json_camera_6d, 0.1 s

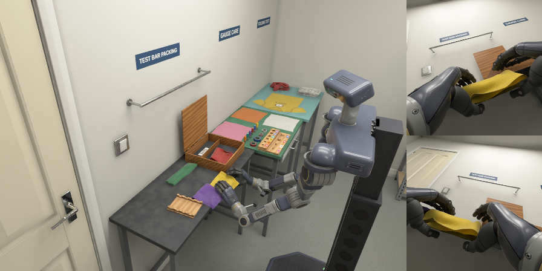R 160 263 1686, -98 20 4, -20 -91 -36, 70, tips 15 4 124, 21 89 125, 4 90 125, -13 90 122, -28 92 108. L 109 304 1626, -49 -16 86, 26 91 32, 59, tips 15 -10 124, 21 -84 125, 4 -83 125, -13 -84 121, -27 -86 109. Base. Camera 1831, 1 -88 -48
{"right": {"position": [0.160, 0.263, 1.686], "rotation": [0.035, 0.361, -0.932, -0.199, -0.912, -0.360], "gripper": 0.070, "thumb": [0.015, 0.004, 0.124], "index": [0.021, 0.089, 0.125], "middle": [0.004, 0.090, 0.125], "ring": [-0.013, 0.090, 0.122], "little": [-0.028, 0.092, 0.108]}, "left": {"position": [0.109, 0.304, 1.626], "rotation": [0.831, -0.378, 0.408, 0.259, 0.912, 0.319], "gripper": 0.059, "thumb": [0.015, -0.010, 0.124], "index": [0.021, -0.084, 0.125], "middle": [0.004, -0.083, 0.125], "ring": [-0.013, -0.084, 0.121], "little": [-0.027, -0.086, 0.109]}, "base": [0.000, 0.000, 0.000]}

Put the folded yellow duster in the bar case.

{"right": {"position": [0.160, 0.261, 1.685], "rotation": [0.034, 0.360, -0.932, -0.199, -0.912, -0.359], "gripper": 0.068, "thumb": [0.015, 0.005, 0.124], "index": [0.021, 0.088, 0.125], "middle": [0.004, 0.089, 0.125], "ring": [-0.013, 0.088, 0.122], "little": [-0.027, 0.090, 0.109]}, "left": {"position": [0.108, 0.300, 1.624], "rotation": [0.831, -0.379, 0.408, 0.259, 0.911, 0.320], "gripper": 0.059, "thumb": [0.015, -0.010, 0.124], "index": [0.021, -0.084, 0.125], "middle": [0.004, -0.083, 0.125], "ring": [-0.012, -0.084, 0.121], "little": [-0.027, -0.086, 0.109]}, "base": [0.000, 0.000, 0.000]}
